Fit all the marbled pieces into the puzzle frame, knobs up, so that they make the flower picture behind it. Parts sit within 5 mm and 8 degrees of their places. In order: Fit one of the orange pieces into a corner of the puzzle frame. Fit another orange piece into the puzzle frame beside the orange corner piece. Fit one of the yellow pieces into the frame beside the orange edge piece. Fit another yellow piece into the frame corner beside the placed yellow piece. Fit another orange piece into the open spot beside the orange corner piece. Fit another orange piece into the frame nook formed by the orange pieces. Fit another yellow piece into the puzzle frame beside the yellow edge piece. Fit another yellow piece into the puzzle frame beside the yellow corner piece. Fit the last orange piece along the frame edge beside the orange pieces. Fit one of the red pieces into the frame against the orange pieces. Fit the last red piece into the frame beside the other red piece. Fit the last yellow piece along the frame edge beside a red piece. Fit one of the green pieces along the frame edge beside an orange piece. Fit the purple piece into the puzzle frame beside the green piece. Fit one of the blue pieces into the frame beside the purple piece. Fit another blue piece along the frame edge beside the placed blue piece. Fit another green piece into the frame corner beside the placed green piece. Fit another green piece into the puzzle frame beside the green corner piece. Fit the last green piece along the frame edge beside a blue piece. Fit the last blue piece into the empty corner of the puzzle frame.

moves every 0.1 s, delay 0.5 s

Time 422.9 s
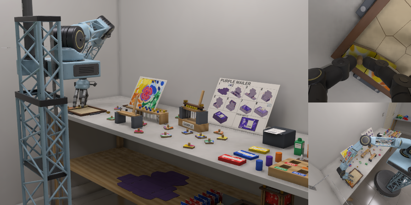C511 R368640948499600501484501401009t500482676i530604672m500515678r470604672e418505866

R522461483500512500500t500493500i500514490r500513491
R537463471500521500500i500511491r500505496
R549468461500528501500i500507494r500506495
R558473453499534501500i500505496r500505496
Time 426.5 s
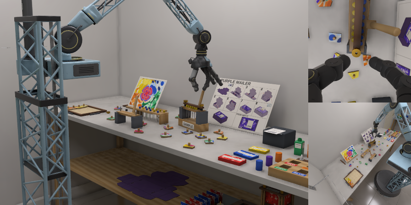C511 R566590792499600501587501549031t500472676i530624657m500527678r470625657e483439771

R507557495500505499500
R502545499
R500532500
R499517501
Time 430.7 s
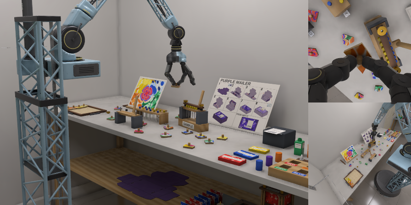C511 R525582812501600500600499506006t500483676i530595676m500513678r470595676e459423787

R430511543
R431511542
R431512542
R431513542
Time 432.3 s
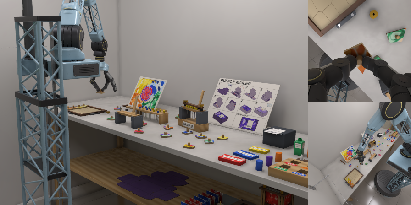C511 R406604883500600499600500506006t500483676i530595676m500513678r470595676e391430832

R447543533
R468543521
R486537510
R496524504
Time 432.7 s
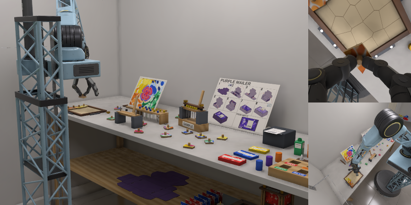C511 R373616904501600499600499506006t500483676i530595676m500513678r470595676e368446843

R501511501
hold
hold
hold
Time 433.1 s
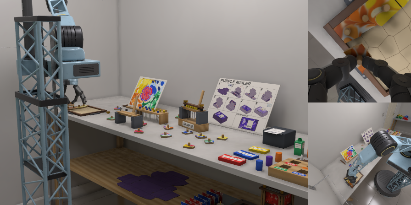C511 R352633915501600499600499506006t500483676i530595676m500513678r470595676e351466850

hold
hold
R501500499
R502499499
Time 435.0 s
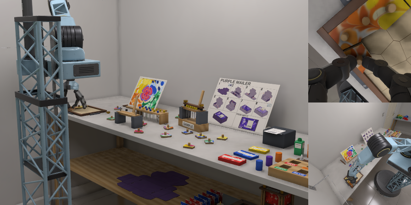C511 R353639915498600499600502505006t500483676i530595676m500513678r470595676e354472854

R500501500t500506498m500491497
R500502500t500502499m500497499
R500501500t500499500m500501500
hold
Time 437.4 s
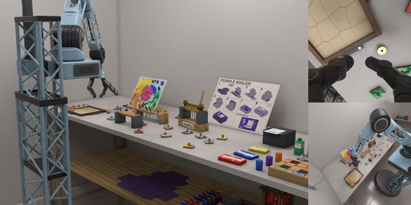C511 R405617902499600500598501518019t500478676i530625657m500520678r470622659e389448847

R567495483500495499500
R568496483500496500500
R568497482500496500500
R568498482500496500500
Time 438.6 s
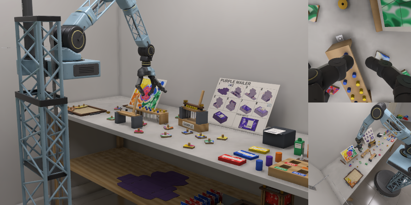C511 R484611883499600500593501537019t500478676i530625657m500520678r470622659e444447832

R568511482501495499500
R567512483500496499500
R567514483500496499500
R566515483500495499500
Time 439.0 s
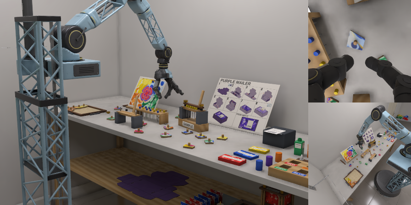C511 R515615875499600499590501543019t500478676i530625657m500520678r470622659e460455826

R561516483501496499500
R552517486501497499500
R539524490501497499500
R526531494
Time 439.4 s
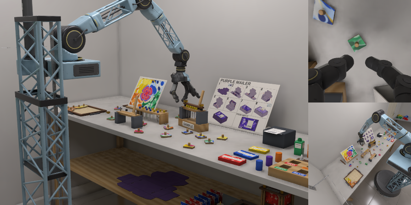C511 R542619869499600499587501549019t500478676i530625657m500520678r470622659e476466819

R513528497
R505518499500500499500
R500507500
hold
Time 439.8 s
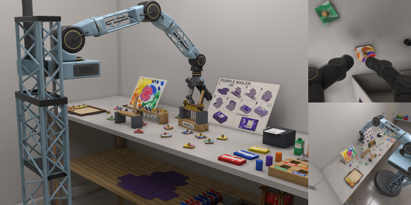C511 R564625863499600500584501554019t500478676i530625657m500520678r470622659e489483813

hold
hold
hold
hold
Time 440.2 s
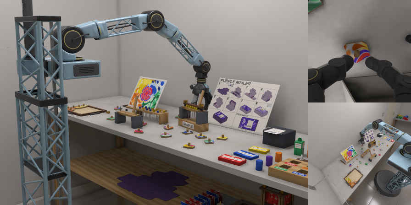C511 R571636862500600500583500555019t500478676i530625657m500520678r470622659e494496812

hold
R499500501
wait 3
R500500499
R499502498
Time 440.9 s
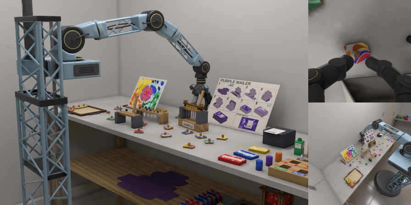C511 R571636862500600500583500555019t500478676i530625657m500520678r470622659e494496812

R498504498
R498505498
R498505498
R499505498
R499506499
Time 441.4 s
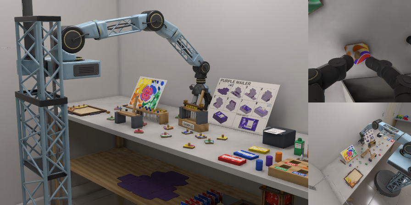C511 R571636862500600500583500555019t500478676i530625657m500520678r470622659e494496812

R500506500
R500506500
R500505500
R500505500
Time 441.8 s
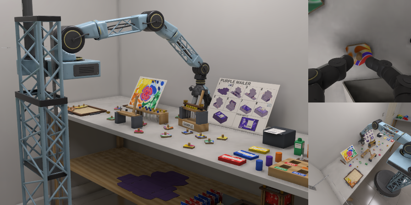C511 R570638861500600500583500555019t500478676i530625657m500520678r470622659e494496812

R500504500
hold
R500500500
hold
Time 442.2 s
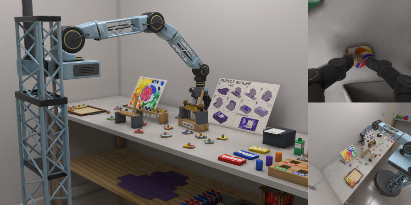C511 R570641861500600500583500555019t500478676i530625657m500520678r470622659e494498812

hold
hold
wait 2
Rr500502498
Rt500504500m500496500
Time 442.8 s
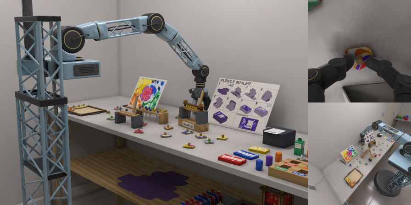C511 R570642861500600500583500555019t500478676i530625657m500520678r470622659e494500812

Rt500505500m500495500
Rm500495500r500503497
Rt500505500m500495500
Rt500505500m500499500
Rt500502500
Rt500502499i500499501m500494498r500503497
Rt500504498i500494505m500489496r500500499
Rt500506497i500493506m500486495r500496503
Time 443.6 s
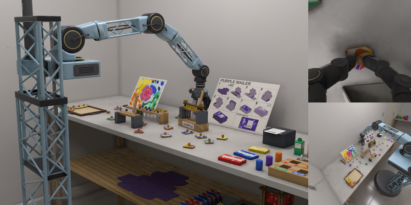C511 R570642861500600500583500555011t500482676i530625657m500516678r470621660e494499812

Rt500507497i500492506m500488495r500494505
Ri500492506m500488495r500495504
Ri500492506r500496503
R500496500i500492505
R500490500i500492505r500497502
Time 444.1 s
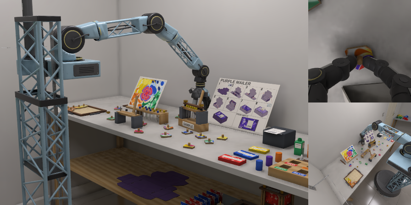C511 R570642861500600500583500555007t500484676i530621660m500514678r470618663e494499812

R493478501i500492505
R482466504i500492505
R464459509i500492504r500499500
R448459514500501501500
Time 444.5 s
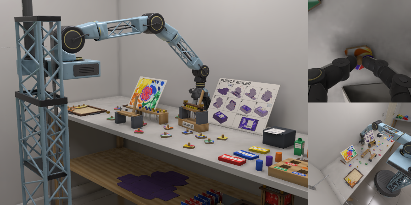C511 R570642861500600500583500555007t500484676i530612667m500514678r470611668e494500812

R432464519i500495502r500497502
R422468521499502501500i500496502r500494503
R417472523
R419473523499502501500
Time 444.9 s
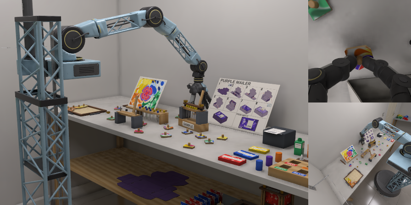C511 R567634861500600500583500555007t500484676i530603672m500514678r470608670e492491812

R424475523r500496502
R428475522500501501500r500495502
R431476522500501501500
R433477521500502501500
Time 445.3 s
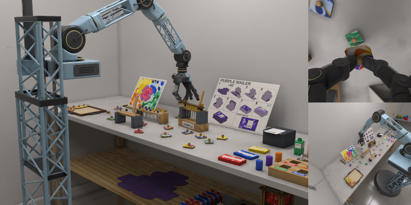C511 R537618869501600500584499554007t500484676i530595676m500514678r470603673e478467817

R434484521499502501500t500508497r500498501
R434494522499502501500
R434503522
R434506521500501501500
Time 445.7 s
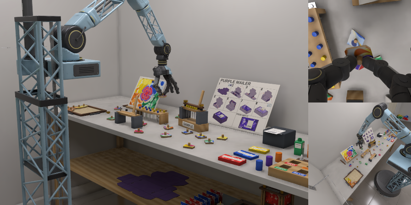C511 R507608877501600501585499552007t500484676i530594677m500514678r470597675e459450823

R434506521500501501500
R434507521500502501500
R434508521
R434509521500501500500
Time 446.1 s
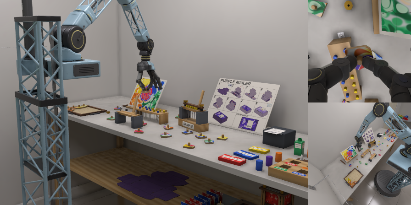C511 R480602886500600500587500550007t500484676i530594677m500514678r470595676e442441828

R434509521500501500500
R434510521500502500500
R434512521
R434512520501501500500
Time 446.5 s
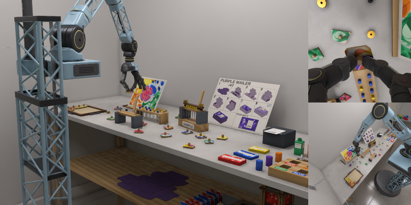C511 R453605894500600500588500548007t500484676i530594677m500514678r470594676e427440835

R433513520501501500500
R434514521
R434515521500502501500
R435516521
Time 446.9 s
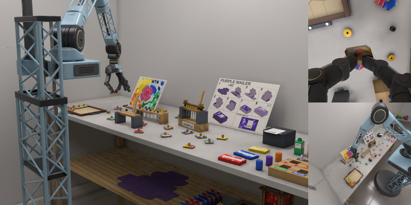C511 R427609902500600500589500546007t500484676i530594677m500514678r470594676e409442841

R435516520500502500500
R436518520
R442519518501501500500
R453520514
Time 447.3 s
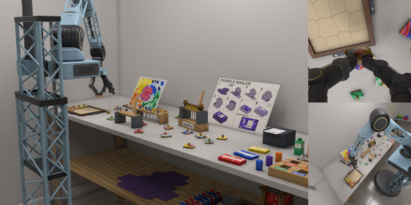C511 R399615910500600500589500545007t500484676i530594677m500514678r470594676e391448847

R468523510501501501500
R481528506
R492528503
R498520501
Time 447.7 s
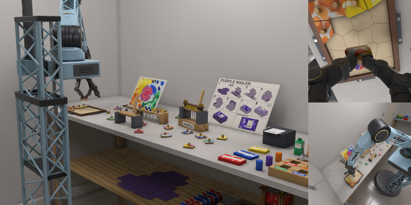C511 R373622919500600500591500542007t500484676i530594677m500514678r470594676e374457851

R500510500
R500504499500500500500
hold
R500499500
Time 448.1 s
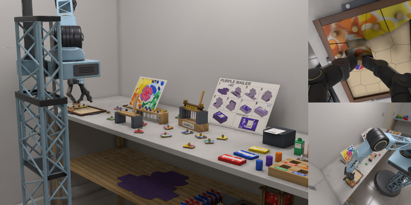C511 R361632922500600500591500541007t500484676i530594677m500514678r470594676e364467855

hold
hold
hold
R501501499
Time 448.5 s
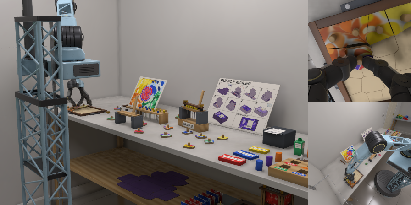C511 R361637922500600500591500541007t500484676i530594677m500514678r470594676e364472857

R502502499500501499500
R502504500
R500505500
R500505500
R499505500
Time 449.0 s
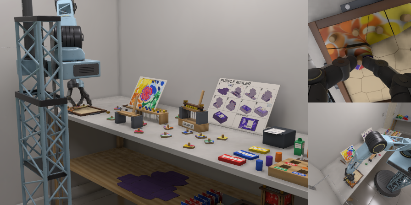C511 R361637923500600500591500541007t500484676i530594677m500514678r470594676e363472857

R498505501
R498505501
R499503501
hold
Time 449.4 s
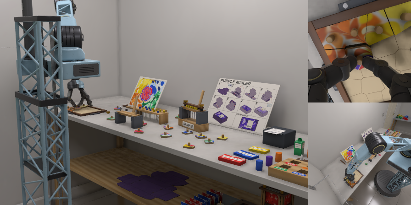C511 R361638922501600500591499541007t500484676i530594677m500514678r470594676e363473857

hold
Rt500505498m500492497
R500501499t500502499m500498499
R500500499t500499500m500501500
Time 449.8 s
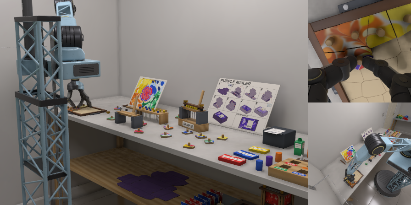C511 R361640923501600500591499541007t500484676i530594677m500514678r470594676e362475858

hold
R501499500t500499500
R501497500t500498500m500501500
R501491499t500496500m500503500
R502482497t500492500i500511494m500508500r500511494
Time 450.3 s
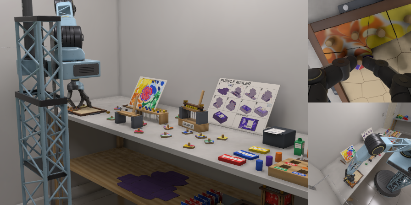C511 R360641923501600500591499541008t500484675i530594677m500515678r470594676e362475858

R507470492500498500500t500490500i500517491m500510500r500517491
R514462484500496500500i500517490r500517490
R525463472500494500500i500516489r500516489
R535468460500492500500i500514490r500514490
R544473451499489500500i500511492r500510492
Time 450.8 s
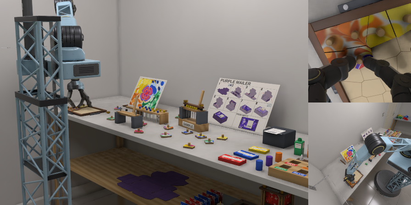C511 R361639923501600500591499540012t500481676i530594677m500517678r470594676e362474857

R548475446499488500500r500506495
R551477443499487500500i500502498
R551477442499487500500
R552479442499488500500i500502498
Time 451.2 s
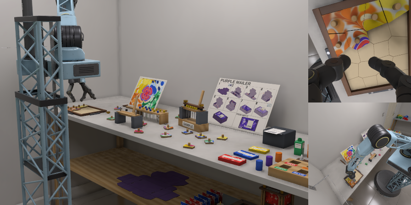C511 R366626917501600501589499545031t500472676i530613666m500526678r470613666e366460852

R552480441499488500500i500503497
R553482441499488500500
R553482442499487500500
R551485444498488500500i500504496
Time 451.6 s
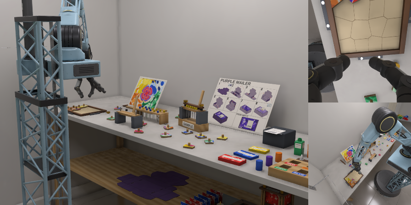C511 R382617899501600501582499557032t500471676i530623658m500527678r470624658e382443843

R548486447498489500500
R544489450499490500500
R543490452499490499500
R542491453499491499500
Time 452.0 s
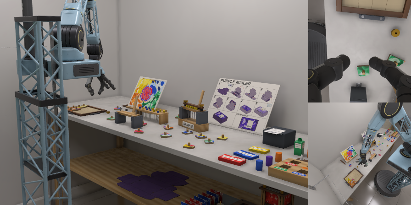C511 R406607872500600502569499572032t500471676i530622659m500527678r470624657e400429831

R540491455499491500500
R539492456499491500500e528491469
R540494455499491500500e522492472
R541495453500491500500e521494472
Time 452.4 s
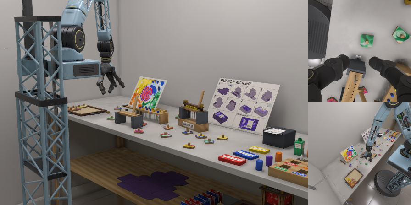C511 R425601851500600501556499583032t500471676i530622659m500527678r470625657e417421817

R543497449500490500500e523495471
R545498447500489499500e524497470
R544499447499489499500e525499471
R543501448499490500500e526501472
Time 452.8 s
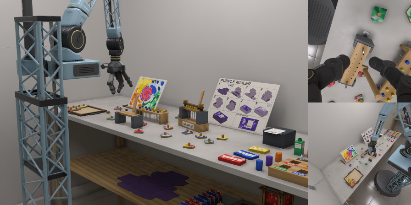C511 R440598835500600501546499589032t500471676i530622659m500527678r470625657e430417804

R543505448499490500500e528505474
R543508447499489500500e530508474
R542510446499489499500e530510474
R542511447500489499500e530512475
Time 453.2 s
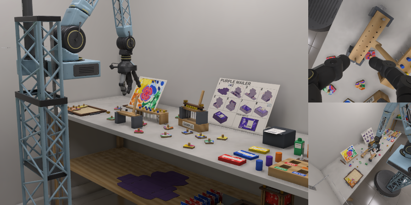C511 R459596813500600501531499595032t500471676i530622659m500527678r470625657e440414792

R541513448500490499500e530514475
R540513449499489499500e531515470
R539514449499489499500e531516465
R540515449499489499500
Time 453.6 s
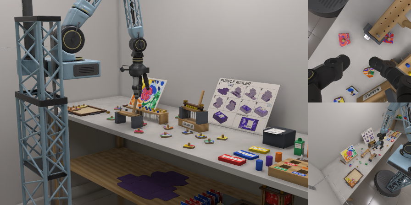C511 R477598792499600501517499599032t500471676i530622659m500527678r470625657e453416779

R541517448499490500500
R544519444500489500500
R546521441500488499500
R547522438500488499500
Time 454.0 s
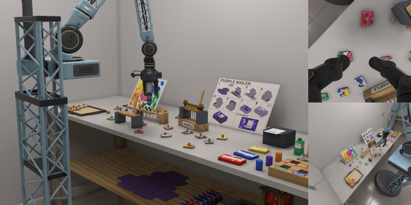C511 R493603771500600501503499600032t500471676i530622659m500527678r470625657e465421767

R547524440499488499500
R545526443499488499500e524535458
R542530447500489499500e522537461
R534534457500491499500e521539466
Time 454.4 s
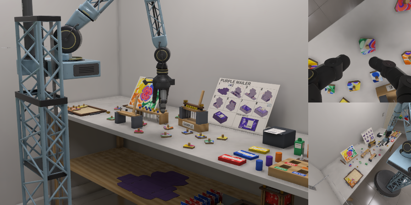C511 R508609753499600500489500599032t500471676i530622659m500527678r470625657e478429750

R525537468500493499500
R515532482499496499500
R507523492
R502512499
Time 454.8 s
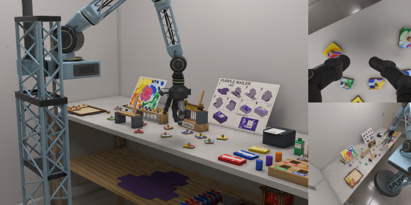C511 R527618729499600500472499596032t500471676i530622659m500527678r470625657e489442731

R500504500500500499500
hold
hold
hold
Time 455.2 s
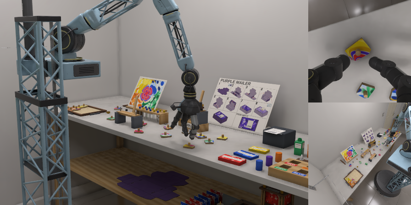C511 R541634711499600501460499592032t500471676i530622659m500527678r470624657e497458719

R499503503t500502500i500503498m500496500
R498506504t500505500m500494500
R498510503m500494500
R499511501t500505500m500494499
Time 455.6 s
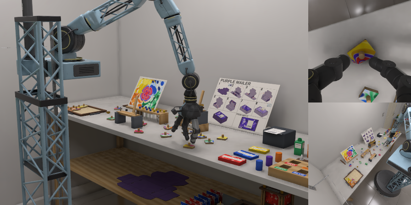C511 R541637711500600500460499592032t500471676i530622659m500527678r470625657e498460718

R500510500t500504500m500494499
R500507500t500504500m500495500
Rt500504500m500496500
R500501500t500504500m500496500
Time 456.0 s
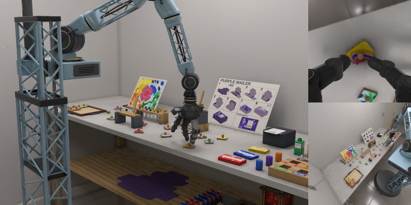C511 R541637711500600501460499592029t500472676i530623658m500525678r470625657e499461718

Rt500504500m500495500
Rt500504500m500500501
Rt500504500m500501500
R499499500t500501499i500499501m500496498r500499501
